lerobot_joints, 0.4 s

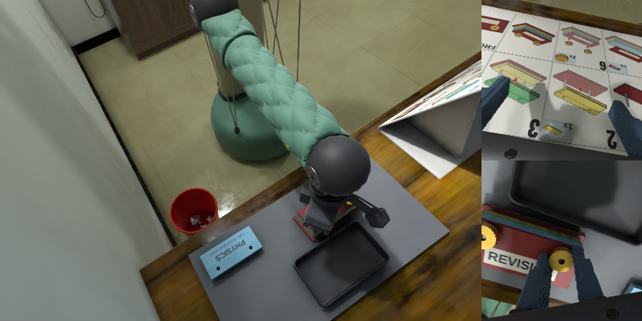R joints 30 5 5 66 2 -96 140, 878 -342 71, 0 0 -100, 56 -83 0, 24. L joints 47 35 -55 93 55 -97 45, 806 195 246, 0 0 -100, 0 100 0, 110. Torso joints 930. Base. Camera 1020 -542 654, -51 20 -84, 50 86 -10
{"right_j1.pos": 29.9, "right_j2.pos": 4.7, "right_j3.pos": 4.5, "right_j4.pos": 66.0, "right_j5.pos": 2.1, "right_j6.pos": -95.6, "right_j7.pos": 140.0, "right_grip.pos": 22, "left_j1.pos": 46.8, "left_j2.pos": 34.6, "left_j3.pos": -55.1, "left_j4.pos": 93.0, "left_j5.pos": 55.5, "left_j6.pos": -97.1, "left_j7.pos": 45.1, "left_grip.pos": 100, "t1.pos": 930.1, "forward.pos": 0.0, "left.pos": 0.0, "turn_left.pos": 0.0}

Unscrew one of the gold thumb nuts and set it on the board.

{"right_j1.pos": 29.8, "right_j2.pos": 8.2, "right_j3.pos": -1.2, "right_j4.pos": 65.9, "right_j5.pos": 7.9, "right_j6.pos": -95.4, "right_j7.pos": 120.7, "right_grip.pos": 14, "left_j1.pos": 46.9, "left_j2.pos": 34.6, "left_j3.pos": -55.1, "left_j4.pos": 93.0, "left_j5.pos": 55.5, "left_j6.pos": -97.1, "left_j7.pos": 45.2, "left_grip.pos": 100, "t1.pos": 929.4, "forward.pos": 0.0, "left.pos": 0.0, "turn_left.pos": 0.0}
